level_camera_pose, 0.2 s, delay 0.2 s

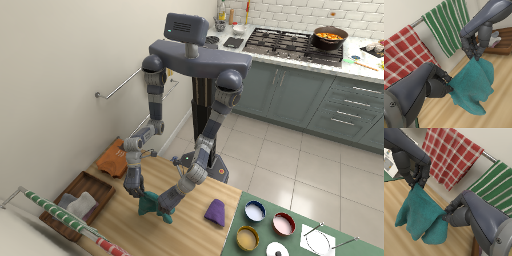R -289 879 376, 12 96 -25, -13 -23 -96, 0, tips 15 39 125, 20 53 126, 5 52 126, -13 47 122, -27 49 109. L -175 878 321, -27 96 -2, 78 23 58, 0, tips 15 -42 125, 26 -53 126, 3 -51 127, -13 -47 121, -28 -49 109. Base. Camera 1899, -4 75 66, 100 6 0
R428720344512596475487477404000t500500500i500500500m500500500r500500500l500500500 L456720330473596498578523558000t500500500i500500500m500500500r500500500l500500500 B500500500

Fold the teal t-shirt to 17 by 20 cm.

R428720338507593464488464407000t503533484i500480491m500491495l500501500 L456720324466593487575535556000t503469485i493517493m502511494l500499500
